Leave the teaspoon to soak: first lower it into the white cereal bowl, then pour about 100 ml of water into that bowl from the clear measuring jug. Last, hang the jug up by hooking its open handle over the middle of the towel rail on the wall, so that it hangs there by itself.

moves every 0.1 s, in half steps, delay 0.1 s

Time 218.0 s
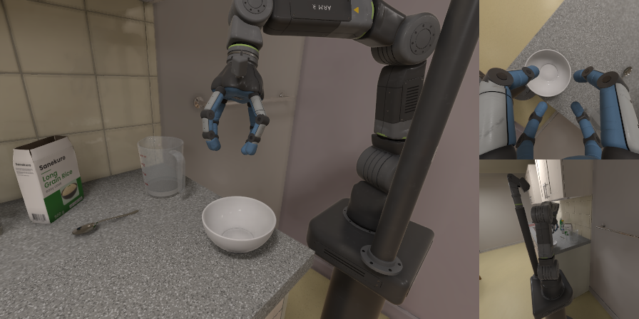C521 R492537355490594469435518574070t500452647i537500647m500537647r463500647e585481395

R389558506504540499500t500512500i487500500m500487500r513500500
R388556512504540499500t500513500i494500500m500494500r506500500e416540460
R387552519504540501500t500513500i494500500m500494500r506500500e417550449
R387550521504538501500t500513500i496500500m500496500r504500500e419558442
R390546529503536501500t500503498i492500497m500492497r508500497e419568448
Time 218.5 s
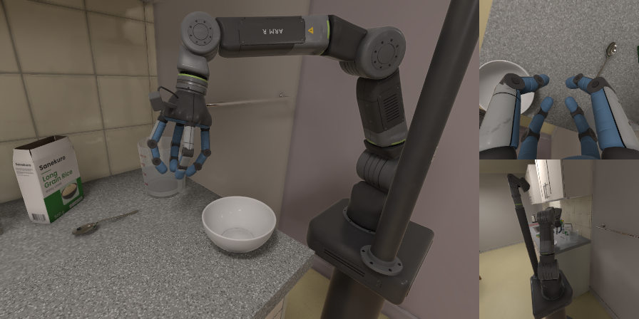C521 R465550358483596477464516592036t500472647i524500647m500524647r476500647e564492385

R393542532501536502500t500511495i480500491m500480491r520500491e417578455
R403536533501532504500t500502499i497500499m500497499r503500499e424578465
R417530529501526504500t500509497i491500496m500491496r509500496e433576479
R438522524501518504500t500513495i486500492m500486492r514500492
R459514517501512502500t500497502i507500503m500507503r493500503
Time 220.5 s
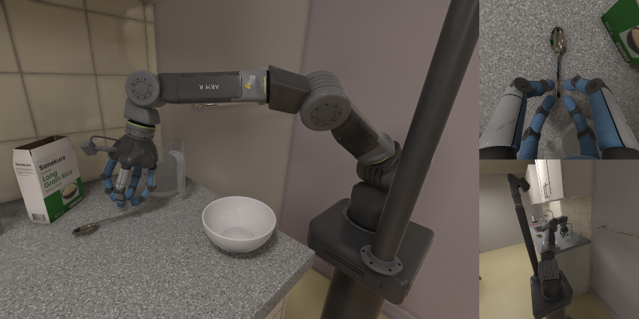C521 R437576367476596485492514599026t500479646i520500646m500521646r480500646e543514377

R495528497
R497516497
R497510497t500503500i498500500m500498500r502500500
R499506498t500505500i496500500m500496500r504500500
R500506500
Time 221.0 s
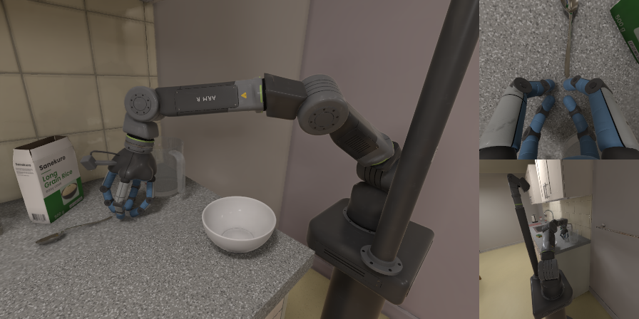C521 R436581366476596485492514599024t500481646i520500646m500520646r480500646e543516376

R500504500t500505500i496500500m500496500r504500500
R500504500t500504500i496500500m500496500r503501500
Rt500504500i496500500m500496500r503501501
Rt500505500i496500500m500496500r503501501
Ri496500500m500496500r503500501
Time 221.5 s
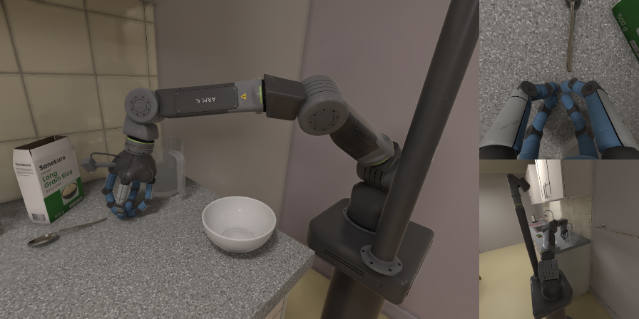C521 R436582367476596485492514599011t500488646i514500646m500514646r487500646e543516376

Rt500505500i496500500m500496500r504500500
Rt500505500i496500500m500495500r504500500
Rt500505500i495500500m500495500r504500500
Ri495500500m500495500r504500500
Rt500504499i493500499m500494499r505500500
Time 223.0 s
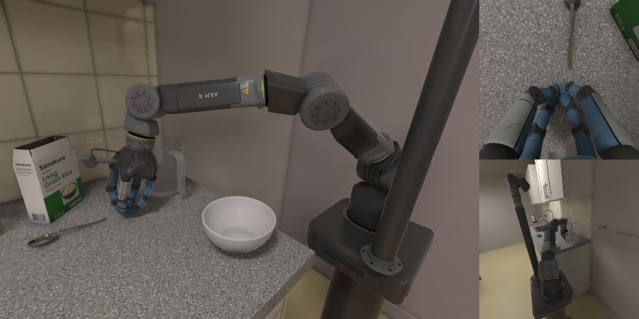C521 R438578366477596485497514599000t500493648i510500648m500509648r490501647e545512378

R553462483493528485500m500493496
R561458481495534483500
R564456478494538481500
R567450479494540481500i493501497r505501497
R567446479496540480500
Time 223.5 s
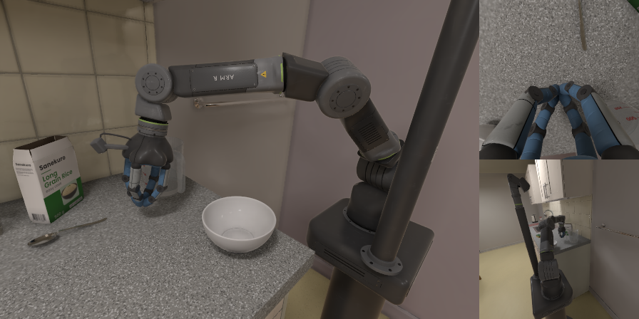C521 R452569362485598485524518595000t500493647i510500647m500509647r490501647e554503375

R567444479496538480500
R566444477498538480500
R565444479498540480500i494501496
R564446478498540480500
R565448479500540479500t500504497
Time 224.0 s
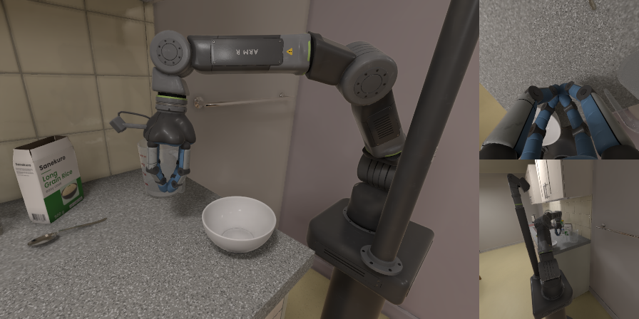C521 R468555357495599486556514582000t500493647i510501647m500509647r490501647e563497374

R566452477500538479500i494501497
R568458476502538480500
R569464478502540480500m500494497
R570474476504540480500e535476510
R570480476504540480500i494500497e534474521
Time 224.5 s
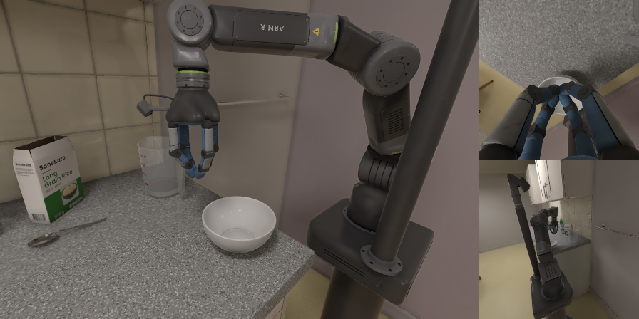C521 R484545351506599486580503560000t500493647i510501647m500509647r490501647e571492374

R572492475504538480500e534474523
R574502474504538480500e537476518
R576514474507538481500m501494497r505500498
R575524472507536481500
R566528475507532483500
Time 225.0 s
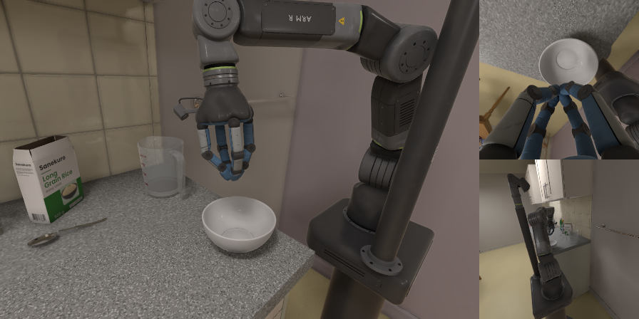C521 R502545345517598486594488531000t500493647i510501647m500509647r490501647e580486378

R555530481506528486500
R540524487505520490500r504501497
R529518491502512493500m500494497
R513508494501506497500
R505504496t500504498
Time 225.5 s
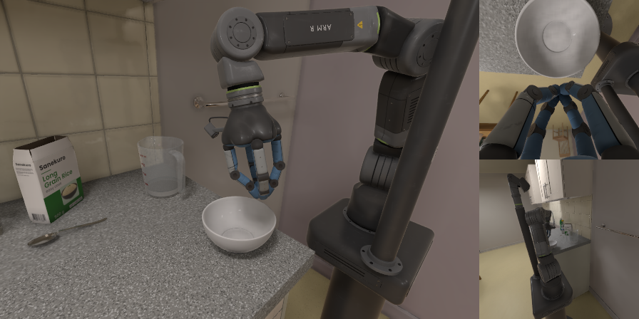C521 R512551342524596486597478514000t500493647i510501647m500509647r490501646e584484380

hold
hold
R492500502498496501500t500502498i496500497m500496497r503500498
R483502505499494503500t500495500i503501499m500503499r497500500
R466504511498488507500t500487500i511501500m500511500r489500501
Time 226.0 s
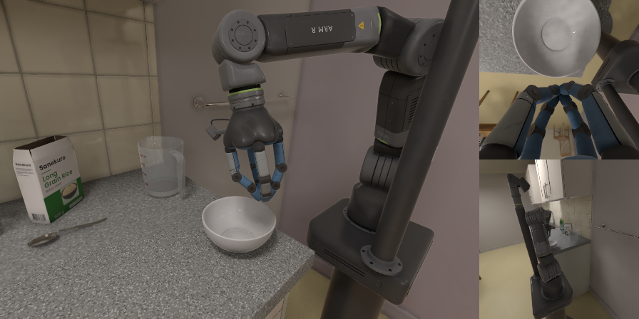C521 R511551342523596486597479515002t500492646i511501646m500509647r489501646e584485379

R452508515495482512500t500485500i513501500m500513500r487501501
R433510521494474514500i510500501r490500501
R421512523493468517500t500495500
R414514525494464521500t500499500r499499500
R416514525495462523500i500499500
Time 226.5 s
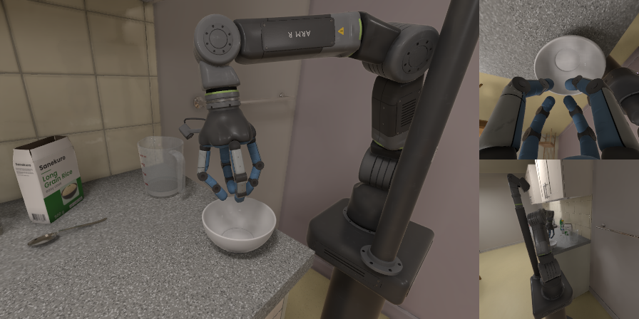C521 R494554347513598486592493539029t500477646i523501647m500522647r477501647e575488377

R416516520497462522500t500501500
R418516520496462520500m500499500e460530479
R422516518498464520500i499500500e461534470
R424516518498462521500r501499500e465532475
R425516515499462523500t500501500i499500500e466530486
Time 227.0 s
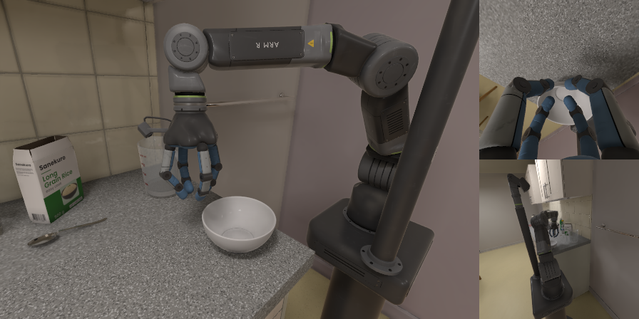C521 R476557351503599486577507563027t500478646i522501647m500521647r478501647e565496372

R427516515501462523500e465530488
R428516512500464521500r501500500e464530493
R431516514502462520500
R431516514503462522500
R432516511505462522500
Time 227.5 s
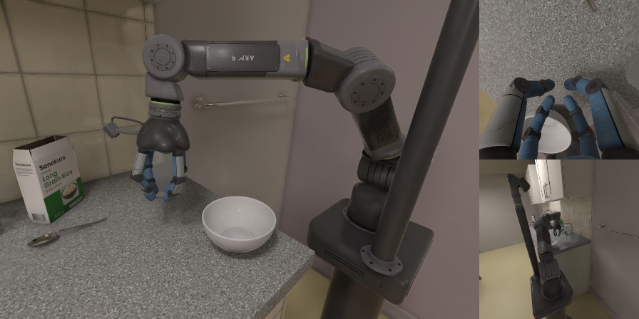C521 R459561354490599486552517584026t500479646i522500647m500521647r479500647e557503371

R430516512505464522500
R431516514505464522500
R431516514507462521500e463538503
R429516514509462522500e461542504
R429516514509464520500
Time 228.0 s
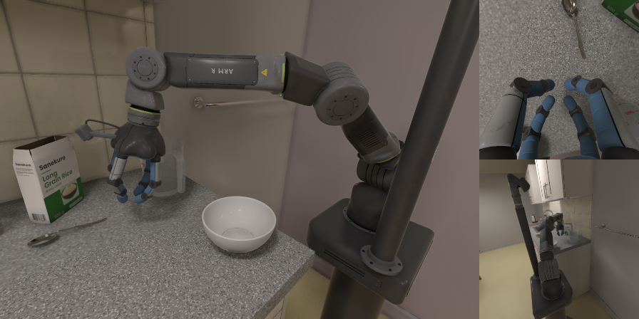C521 R442565357478597486521518596026t500479646i522500647m500521647r479500647e547511373

R431516514509466520500
R439514513508472518500
R451512509507476515500
R463506510506484511500
R475504506502488508500
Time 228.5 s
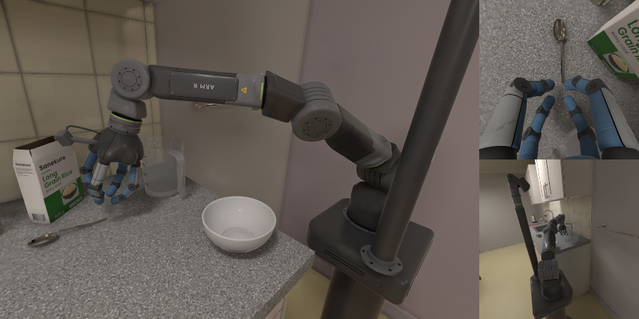C521 R429568360468594486497513599026t500479646i522500647m500521647r479500647e539521378

hold
R496502501
R499500498500500500500
hold
hold
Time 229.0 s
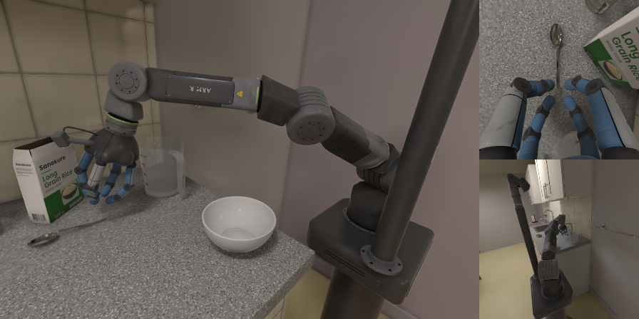C521 R427568360467593486494513599026t500479646i522500647m500521647r479500647e538522378

hold
R497504499
R495510497
R492520494
R489528493500502500500
R486536490
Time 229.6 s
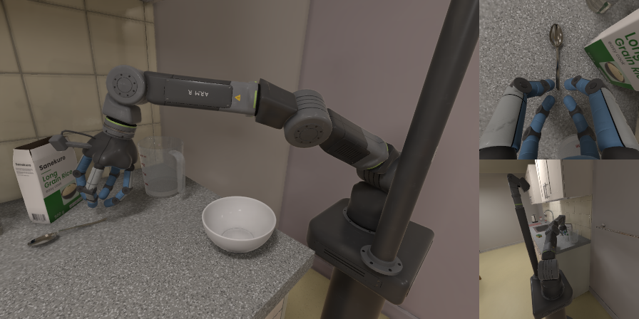C521 R426571360467593486495513599026t500479646i522500647m500521647r479500647e537525378

R484538490
R485536492
R487532493
R491524497
R493518498
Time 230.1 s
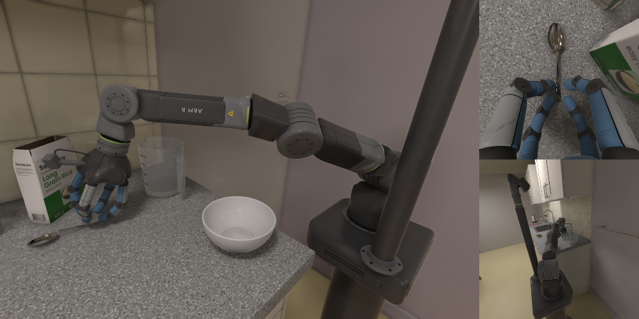C521 R423579358467593486495513599026t500479646i522500647m500521647r479500647e533532379

R493512498
Rt500502500i496500500m500497500r504500500
R497506499t500504500i494500500m500495500r505500500
R500506500t500504500m500495500r506500500
R500508500t500504500i494499499m500495500r506500499
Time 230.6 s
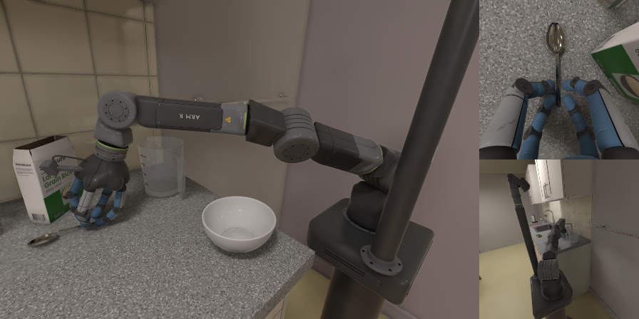C521 R422581358467593486495513599019t500482646i517501647m500518647r484500647e532534380

R500506500t500504500i494499499m500495500r505500500
Rt500504500i494500500m500495500r504500500
R500502500t500504500i495500500m500494500r504500501
Rt500505500i495500500m500494500r504500501
Rt500505500i494500500m499494500r504500500
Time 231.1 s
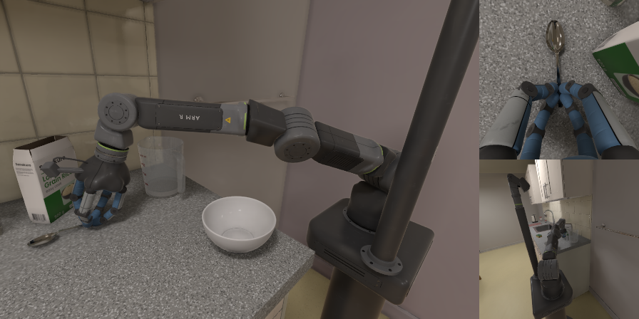C521 R422581358467593486495513599007t500488647i510500647m501511647r491500647e533533379

Rt500505500i494500500m499493499r505500500
Rt500506499
Rt500503498i495500497m499495497r504500498
Rt500505497i492500495m499491495r507500496
hold
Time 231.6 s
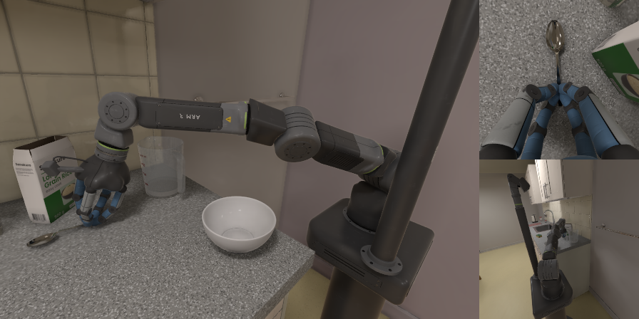C521 R422581358467593486495513599005t500490647i508500648m501510648r492499648e533533379

hold
hold
Re499498509
hold
hold
R500502500e499496509
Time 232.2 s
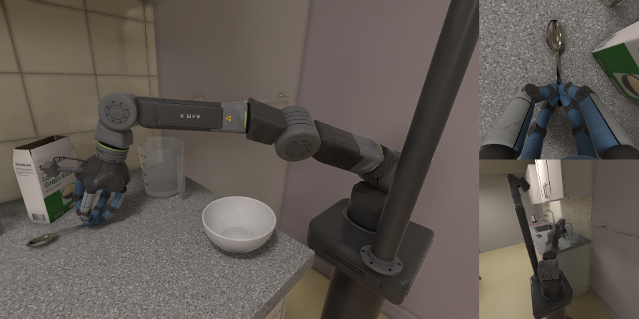C521 R422581358467593486495513599004t500490647i508500648m501510648r492499647e533533380

R502498499
R504492501500502500500t500504497r506501496
R508484499499504498500
R518476498497510497500
R529472497494514494500t500504498m499492496
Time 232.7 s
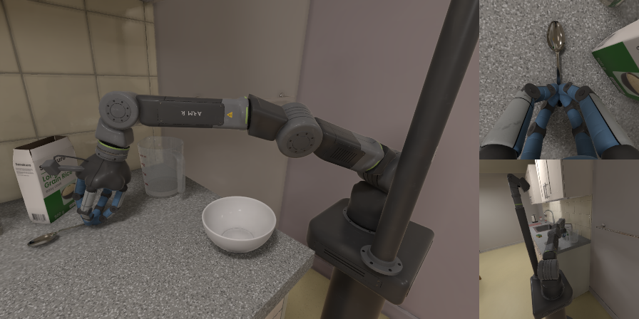C521 R423580358467594486497513599004t500490647i508500647m500510648r491499647e534529381

R542470493493522490500i494500497r506502497
R550472492491528486500
R557470488491534484500
R561468487489536485500
R560464485489538485500i494501497
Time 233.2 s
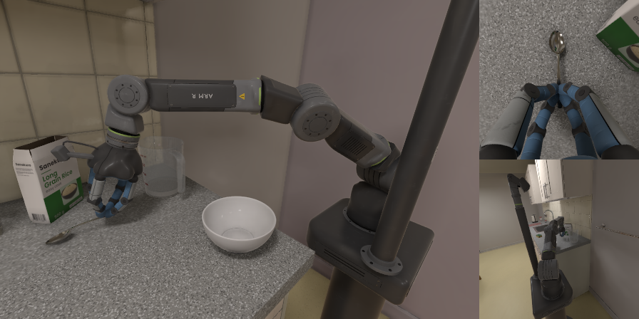C521 R434573356473595486519519596004t500490647i508500647m500510648r491499647e542516377

R560460485491538484500
R560456485492538482500
R560454485492538482500
R560452485493538483500
R560454485493538483500
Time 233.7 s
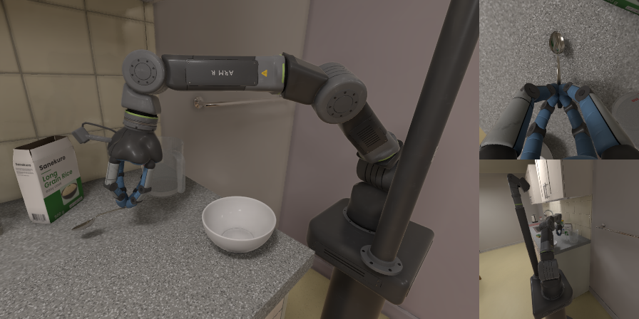C521 R448563352482597486550522584004t500490647i508500647m500510648r491499647e551506374

R560454485493538483500
R558454486495538483500t500503498i494500497r506501497
R560454485495538483500m499493496
R560456485496538482500
R560458485496538482500
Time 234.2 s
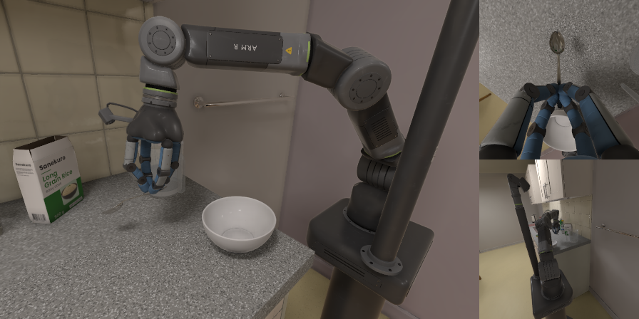C521 R463552349490598485576517562005t500489647i508500647m500510648r491499647e560499373

R560462483496538482500
R562466484498540482500
R562472484498540482500
R562476484499538484500
R562482484499538484500
